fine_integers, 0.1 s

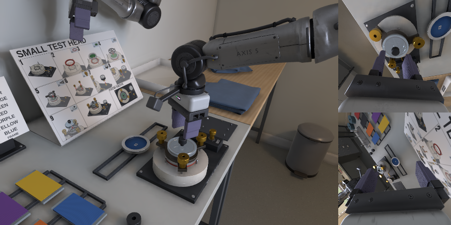R 375 42 314, 3 54 -84, 37 -79 -50, 94. L 90 298 141, 0 0 -100, 40 -92 0, 43. Base. Camera 204 797 464, -13 -87 -49, -99 11 6
37473,4220,31434,-25326,-4732,-1744,9400,8985,29832,14135,-30737,-6408,-47,4324,0,0,0

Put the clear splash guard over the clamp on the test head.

37485,4239,31488,-25327,-4730,-1747,9400,7166,30133,18035,-30745,-6366,-36,6044,-6,-11,1
